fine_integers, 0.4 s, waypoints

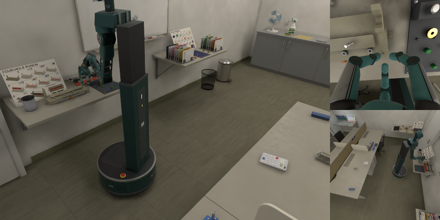R 442 -128 79, 1 0 -100, -84 -55 -1, 23, tips 0 -21 153, 18 10 153, -16 9 152. Base. Camera -908 1329 950, 32 -79 -52, -92 -39 2
44228,-12752,7876,-27592,14938,-93,2348,0,-2060,15265,1792,1035,15254,-1630,941,15202,0,0,0

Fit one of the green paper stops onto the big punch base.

39365,-21876,6845,-25901,17833,-32,2028,0,-1760,15165,1458,815,15152,-1465,861,15112,1,0,-2
